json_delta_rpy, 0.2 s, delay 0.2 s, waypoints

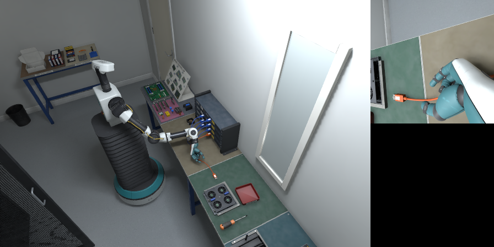R 422 -653 61, 26 -89 -37, -67 11 -73, 19, tips 15 23 124, 15 71 125, 7 43 74, -10 40 66, -22 39 59. Base. Camera -156 -1609 1564, 31 64 -70, 87 -49 -6

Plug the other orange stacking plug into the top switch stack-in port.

{"arm": {"position": {"x": -0.2, "y": -4.5, "z": 4.0}, "rotation": {"roll": -0.6, "pitch": -5.0, "yaw": -2.7}, "thumb": {"thumb_x": 0.0, "thumb_y": -0.7, "thumb_z": 0.0}, "index": {"index_x": -0.3, "index_y": -0.1, "index_z": -0.3}, "middle": {"middle_x": -0.1, "middle_y": 0.2, "middle_z": -0.1}, "ring": {"ring_x": 0.0, "ring_y": -0.1, "ring_z": 0.0}, "little": {"little_x": 0.0, "little_y": 0.2, "little_z": 0.0}}, "base": {"forward": -0.1, "left": 0.3, "turn_left": 0.0}}
